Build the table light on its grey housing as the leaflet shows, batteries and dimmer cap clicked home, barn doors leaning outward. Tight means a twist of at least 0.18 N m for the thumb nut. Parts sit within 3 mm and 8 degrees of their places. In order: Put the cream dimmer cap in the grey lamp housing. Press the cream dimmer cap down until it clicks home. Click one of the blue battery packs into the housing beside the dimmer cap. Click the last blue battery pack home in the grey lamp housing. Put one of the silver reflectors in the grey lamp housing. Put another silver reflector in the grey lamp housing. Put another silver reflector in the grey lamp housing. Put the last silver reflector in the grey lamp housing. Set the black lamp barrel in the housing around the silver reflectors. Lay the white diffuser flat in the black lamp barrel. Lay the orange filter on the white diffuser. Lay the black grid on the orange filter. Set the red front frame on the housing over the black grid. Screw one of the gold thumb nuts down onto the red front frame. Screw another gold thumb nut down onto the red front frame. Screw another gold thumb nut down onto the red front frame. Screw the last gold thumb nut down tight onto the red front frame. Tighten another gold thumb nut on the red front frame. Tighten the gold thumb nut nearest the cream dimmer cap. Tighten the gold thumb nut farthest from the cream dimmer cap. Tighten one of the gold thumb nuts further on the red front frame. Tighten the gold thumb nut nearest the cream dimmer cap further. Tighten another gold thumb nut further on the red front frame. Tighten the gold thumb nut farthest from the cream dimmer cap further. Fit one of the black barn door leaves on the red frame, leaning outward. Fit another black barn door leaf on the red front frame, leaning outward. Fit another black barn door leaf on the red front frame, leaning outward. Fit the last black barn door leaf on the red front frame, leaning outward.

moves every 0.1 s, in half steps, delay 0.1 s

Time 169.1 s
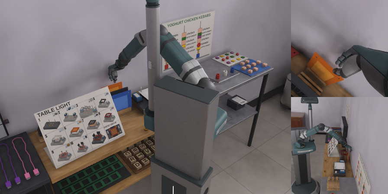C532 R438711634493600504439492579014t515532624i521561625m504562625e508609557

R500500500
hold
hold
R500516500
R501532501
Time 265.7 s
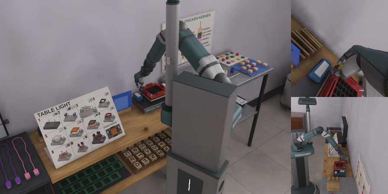C532 R481728638503600497442504581011t519528624i516566625m506544574e533609570

R536500520500508500500
R528502523500506500500t497499500i499496499
R504498534500504500500i500496499
R479500525500500500500i500498500
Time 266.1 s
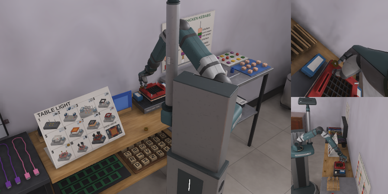C532 R487728642502600498446503584012t516528624i515567625m506544574e536609571

R469500501500496500500
R467498480500494500500
R464498477500492500500t506502500
R471500473500494500500t512503501
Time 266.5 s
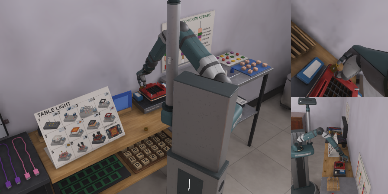C532 R482728644502600497444504583014t503526623i515566625m506544574e534611572

R493502461t519504502
R516508468t519506501
R528506499500504500500t507502500
R536500520500508500500t498500500
